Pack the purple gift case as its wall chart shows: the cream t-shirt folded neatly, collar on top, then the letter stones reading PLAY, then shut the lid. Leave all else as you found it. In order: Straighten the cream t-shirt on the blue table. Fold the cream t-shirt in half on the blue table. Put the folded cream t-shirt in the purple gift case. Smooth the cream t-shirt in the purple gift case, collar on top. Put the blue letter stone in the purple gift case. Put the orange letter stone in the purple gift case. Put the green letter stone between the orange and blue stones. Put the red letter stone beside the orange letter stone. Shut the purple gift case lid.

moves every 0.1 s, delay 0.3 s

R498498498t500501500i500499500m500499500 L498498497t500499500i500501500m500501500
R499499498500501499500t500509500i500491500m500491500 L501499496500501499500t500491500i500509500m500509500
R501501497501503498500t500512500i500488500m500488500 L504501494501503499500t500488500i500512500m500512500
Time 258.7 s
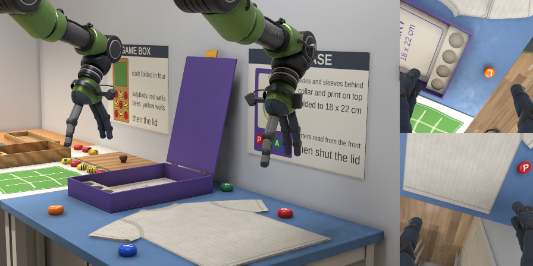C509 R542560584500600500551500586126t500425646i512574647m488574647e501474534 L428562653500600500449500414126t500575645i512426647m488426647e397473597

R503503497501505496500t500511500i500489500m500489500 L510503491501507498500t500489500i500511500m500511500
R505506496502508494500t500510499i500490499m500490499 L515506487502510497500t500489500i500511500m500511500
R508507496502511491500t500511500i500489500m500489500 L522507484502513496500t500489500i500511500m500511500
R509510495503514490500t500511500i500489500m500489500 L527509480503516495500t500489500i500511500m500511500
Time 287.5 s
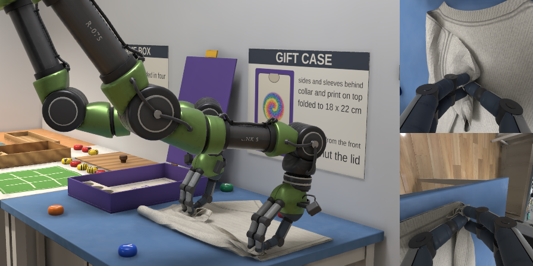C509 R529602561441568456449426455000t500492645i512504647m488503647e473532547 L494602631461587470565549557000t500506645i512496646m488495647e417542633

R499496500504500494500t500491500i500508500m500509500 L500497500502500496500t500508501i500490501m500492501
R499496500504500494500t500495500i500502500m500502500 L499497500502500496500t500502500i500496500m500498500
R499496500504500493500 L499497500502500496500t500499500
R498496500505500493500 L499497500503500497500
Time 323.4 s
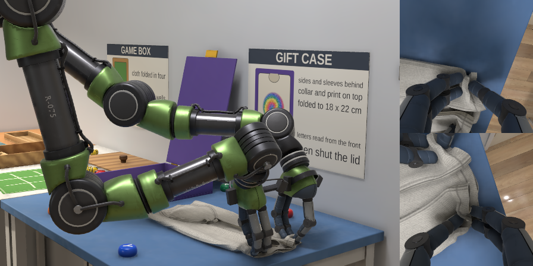C509 R528604566515599507537501407008t500488646i512512647m488514647e443571532 L549604583492600498565503424006t500511646i512487646m488488647e458536616

Rt500506500i500492499m500494500 Li500506500m500507499
Rt500501499m500494499 Li500507499m500508499
R499502500i500492498m500494499 Li500507499m500508499
Rt500509496i500491496m500494497 Li500503498m500504498
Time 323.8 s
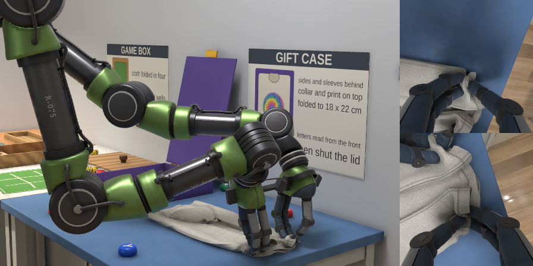C509 R528604567515599507537501407000t500492646i512508648m488510647e443571532 L549604583492600498565503424003t500510647i512489647m488491648e458536616

Rt500520491i500484492m500487494 Lt500485493i500511495m500511494
Rt500529483i500477487m500480489 Lt500475487i500518491m500519490
Rt500530482i500475486m500479489 Lt500469481i500524487m500525486
hold
Lt500470482m500524487
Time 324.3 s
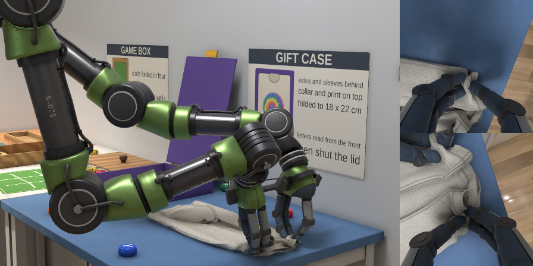C509 R528604567515599507537501407000t500492646i512506648m488507646e443571532 L549604583492600498565504424003t500512647i512491647m488493648e458536616

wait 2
R498499501 L497500501
R497498502501500499500 L497498502500500499500
R496495503502500498500 L496495503499500499500
R494492504502500497500 L495492504499500498500
R493488505503500496500 L494488506498500498500
R491485507503500495500 L493486507498500497500
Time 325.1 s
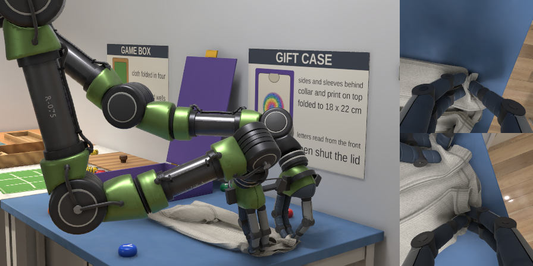C509 R528604567515599507537501407000t500494645i512506648m488506646e443571532 L549604583492600498565504424001t500511646i512492647m488493647e457537616

R491483508504500494500 L492483509498500497500
R490483509504500493500 L491483510498500496500
R490482510504500493500 L491482510497500496500i500523488
R489482510504500494500 L491482511497500497500
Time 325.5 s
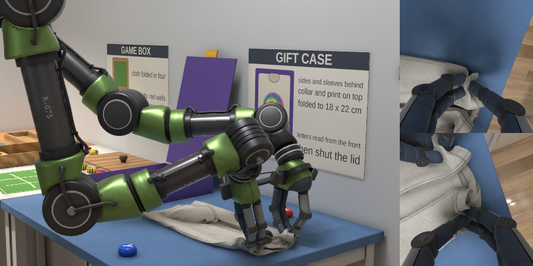C509 R526600569520597511537503407000t500494645i512506648m488506646e440572532 L547600585495600496565500424001t500511646i512492647m488493647e454541617

R488482511503500494500 L490482511497500497500
R489482511501501495500 L490481512
R488482512500501495500 L489482512498500498500
R488481513500501495500 L489481513498500498500
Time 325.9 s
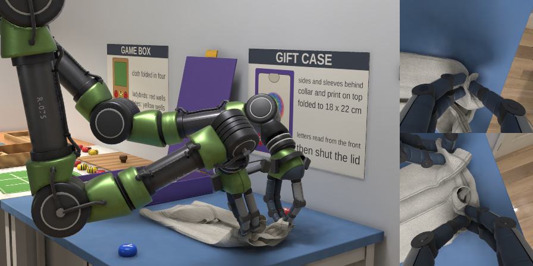C509 R523595572527595515537504407000t500494645i512506648m488506646e435573531 L545595588499600493565496425001t500511646i512492647m488493647e449547620

R488481513500501495500 L488482513497499497500
R488482513501501495500 L488481514
R488482513500501496500 L488482514498500497500
R487482514500501496500 L488481515498500498500
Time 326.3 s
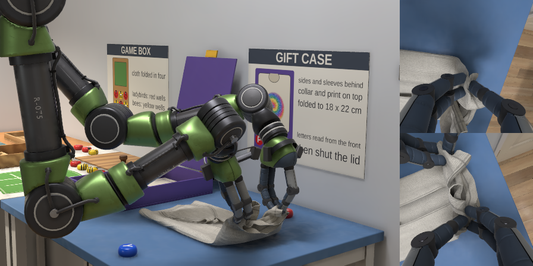C509 R520590575531594515536503407000t500494645i512506648m488506646e432573531 L543590591501600491565493425001t500511646i512492647m488493647e446550622

R487482514500501495500 L487482515498500498500
R488484514 L488484514498500498500
R491488510501500497500 L491488510498500498500
hold
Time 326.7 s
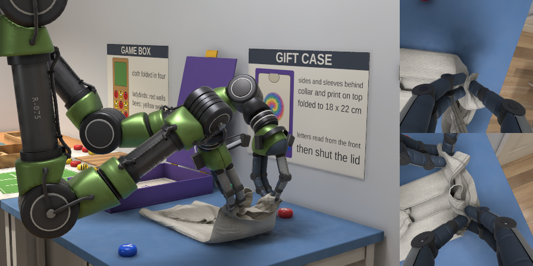C509 R517584579536592515535501406000t500494645i512506648m488506646e430573530 L539584596505599489565489425001t500511646i512492647m488493647e442553625

R497497502500500499500 L497497502
hold
hold
hold
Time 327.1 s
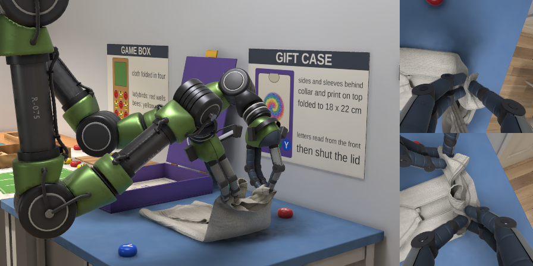C509 R514580583540590515535500406000t500494645i512506648m488506646e428573530 L536580599507599487565486426001t500511646i512492647m488493647e440555627

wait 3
L500500500
hold
hold
L499499500
hold
hold
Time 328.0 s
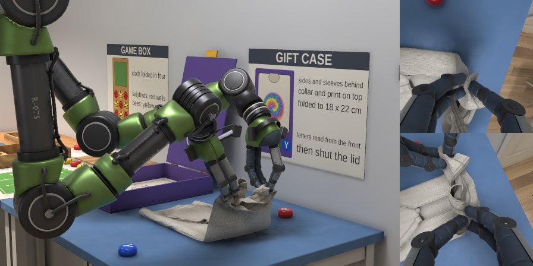C509 R514580583540590515535500406000t500494645i512506648m488506646e428573530 L536580599506599487565486425001t500511646i512492647m488493647e440555627

hold
R495495505500501498500 L495495505499500499500
R491491509500501497500 L491490509499500498500
R488487513500501496500 L488487514498500498500
R486486515499501496500 L486485515498500498500
R486486516499501497500 L486486517497500498500
R486486516499501497500 L486485516497500498500
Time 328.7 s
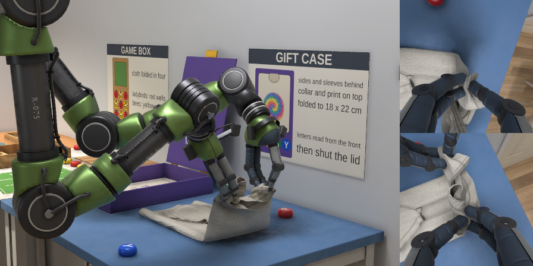C509 R513579584541590515534500406000t500494645i512506648m488506646e428573530 L536579600507599486565485426001t500511646i512492647m488493647e439556627

R486485516499501497500 L486486517497500498500
R485485517499501497500 L486486517497500497500
R485486517498502497500 L485487517497500497500
R485488517 L485488518497500497500
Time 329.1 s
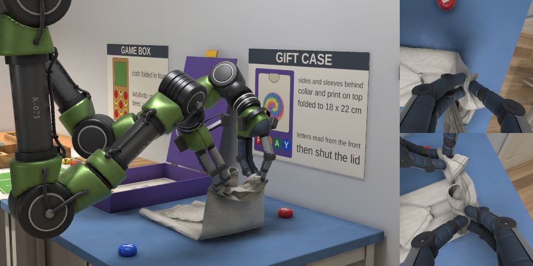C509 R509575588545588513533497406000t500494645i512506648m488506646e427573530 L532575605510598484565481426001t500511646i512492646m488493647e436558630

R485489518498502497500 L485489517497500498500
R485491518 L485491518497500498500
R485494517498501498500 L485494517497500498500
R486496516498501498500 L486497517497500498500
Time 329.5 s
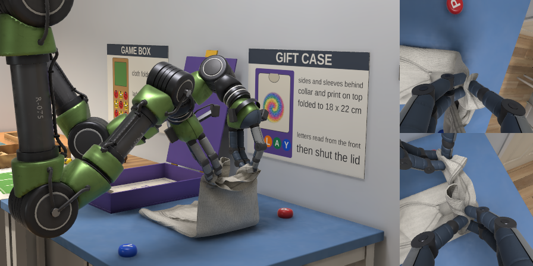C509 R505570594548587511531495405000t500494645i512506648m488506646e428573531 L527571610513597480564477427001t500511646i512492646m488493647e432560633

R489498512 L490498512
hold
L497499502
hold
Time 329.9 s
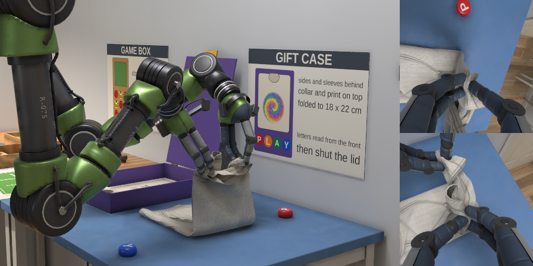C509 R500568599550586508530492405000t500494645i512506648m488506646e429573532 L523568616515596477563473428001t500511646i512492646m488493647e429562635

hold
hold
hold
R499499499
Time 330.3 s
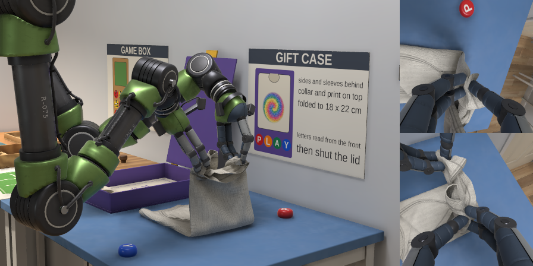C509 R499568601551586507529491405000t500494645i512506648m488506646e429573532 L522568618516596476563472428001t500511646i512492646m488493647e427563636

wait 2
R498499500499501500500 L498497501
R497498502 L496496503499500499500
R495496504499501499500 L494493506
R493495507498501499500 L492492509498500498500
R490495509498501499500 L490491511498500498500
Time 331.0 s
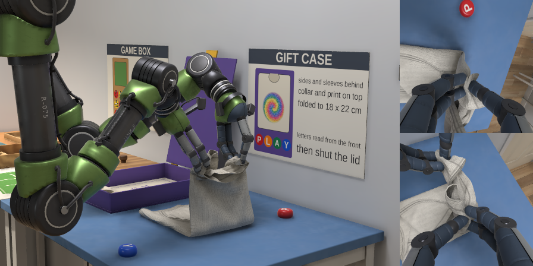C509 R499568601551586507529491405000t500494645i512506648m488506646e429573532 L522568618515596476563472428001t500511646i512492646m488493647e427563636

R489496511497501499500 L488492513497500498500
R488498512497501499500 L487495515497500498500
R488500513497501500500 L486498516497500498500
R487502515496502501500 L485502517497500498500
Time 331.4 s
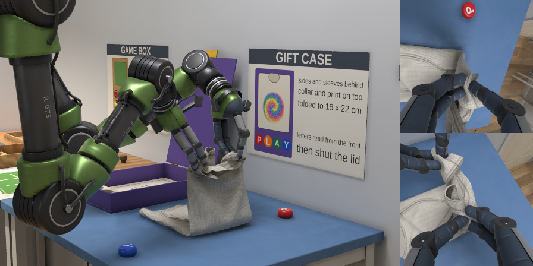C509 R497567603551586505528488405000t500494645i512506648m488506646e430573534 L519566621517595474563469429001t500511646i512492646m488493647e426563637

R487505516496501501500 L485505518496500498500
R486509517495501501500 L484509519496500498500
R485511518495501501500 L484512519496500498500
R485513518495501501500 L484513519496500498500
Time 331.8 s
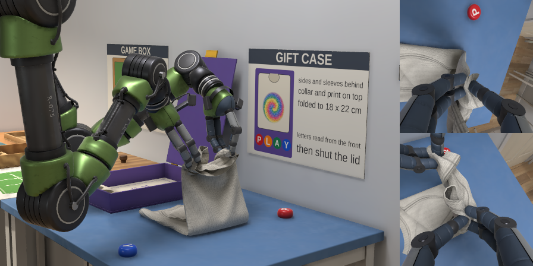C509 R493567607551586500526485405000t500494645i512506648m488506646e431573536 L515565626520594471562465430001t500511646i512492646m488493647e423565639

R485514518496501501500 L484515519496499498500
R485516518496501501500 L484516519496499498500
R486517517495502502500 L485517517496500498500
R487517516495502502500 L486517516496500498500
